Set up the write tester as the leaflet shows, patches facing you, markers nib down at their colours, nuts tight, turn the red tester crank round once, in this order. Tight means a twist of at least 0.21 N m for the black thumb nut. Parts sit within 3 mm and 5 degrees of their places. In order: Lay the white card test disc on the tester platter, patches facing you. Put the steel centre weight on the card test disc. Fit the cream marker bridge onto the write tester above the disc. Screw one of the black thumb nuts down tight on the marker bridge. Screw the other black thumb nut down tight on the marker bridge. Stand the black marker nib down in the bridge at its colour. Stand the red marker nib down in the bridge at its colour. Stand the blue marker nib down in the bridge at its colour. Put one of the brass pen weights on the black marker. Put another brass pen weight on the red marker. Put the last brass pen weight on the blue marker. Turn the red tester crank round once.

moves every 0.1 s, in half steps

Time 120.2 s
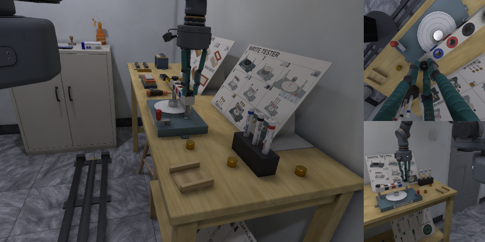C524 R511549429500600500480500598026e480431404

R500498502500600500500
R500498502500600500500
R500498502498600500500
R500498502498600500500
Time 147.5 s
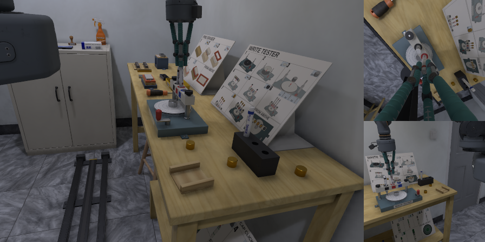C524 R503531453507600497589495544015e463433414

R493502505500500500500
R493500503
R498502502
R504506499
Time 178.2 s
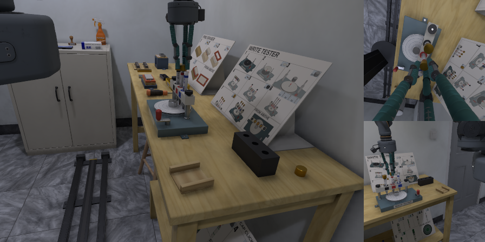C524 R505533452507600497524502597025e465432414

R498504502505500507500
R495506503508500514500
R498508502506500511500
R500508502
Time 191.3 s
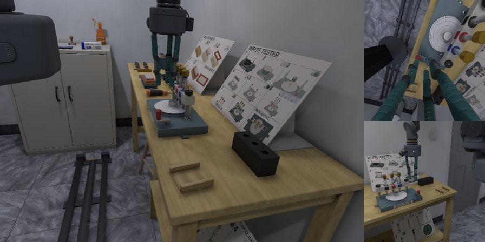C524 R491542417500600501514499599032e461420396

R471586458498490500500
R482562476500492500500
R493536493e507526503
R500516498
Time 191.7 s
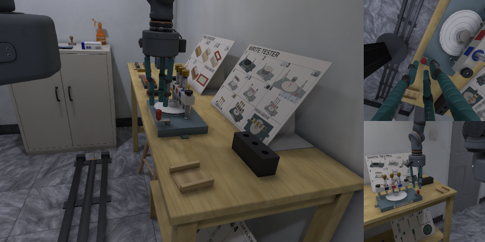C524 R488554412500600501509499600032e464427397

R500504500
hold
hold
hold
hold
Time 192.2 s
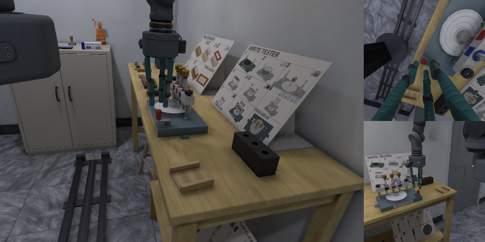C524 R488554412500600501509499600032e464428397

hold
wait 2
R498518498
R496534497
R498538500
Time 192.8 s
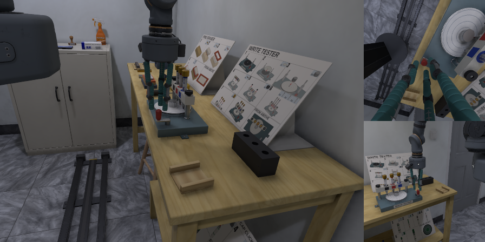C524 R488558412500600501509499600032e466430398

R500532500
R500518500
R500506500
hold
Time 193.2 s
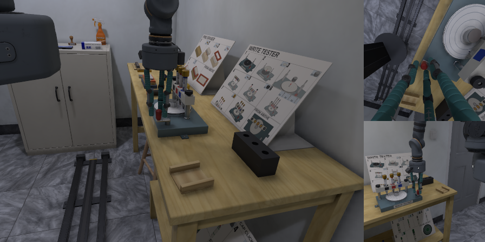C524 R488562412500600501509499600032e468434399

R500500500500500500485
hold
hold
hold
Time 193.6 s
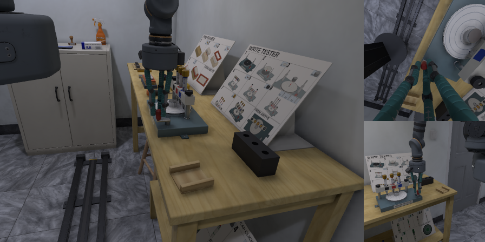C524 R488562412500600501509499600019e468434399

hold
hold
R500500502
R500500512
R500500524
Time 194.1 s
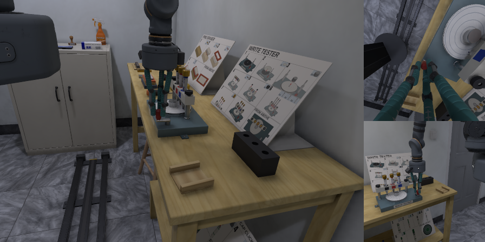C524 R487562413500600501509499600019e468434399

R506500532
R513500531
R519500528500500500500
R524500525500500500497
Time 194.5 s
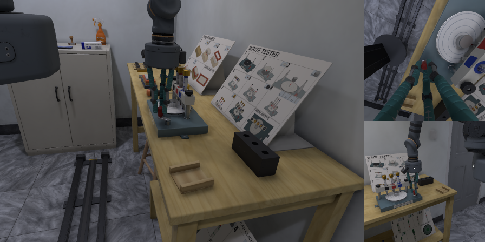C524 R489562419499600500510500600019e468436403

R529498520
R530498512
R533500506
R533500498
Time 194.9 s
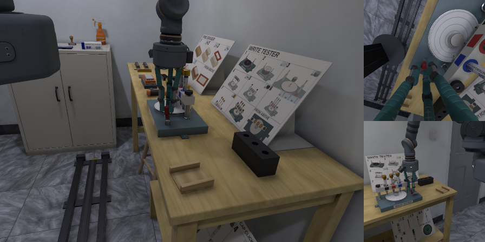C524 R494562422499600500510500600019e471437404

R534500492
R531500485500500498507
R526500480
R521500475
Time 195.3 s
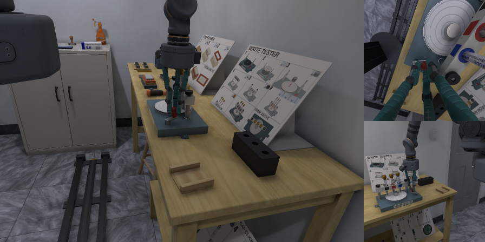C524 R500562419500600500510500600019e475438402

R515500472
R510500467
R502498468
R496498469
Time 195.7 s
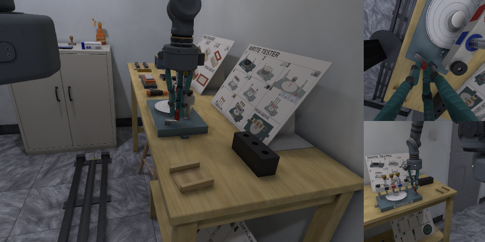C524 R502562413500600501510499600019e477437398

R487500469
R481500472
R476500477
R473500483
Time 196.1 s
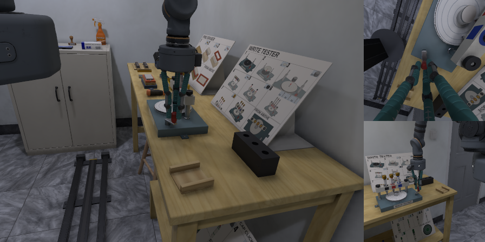C524 R499562408501600501510499600019e476435396

R468500488
R462500495
R465500504
R466502510500498502500
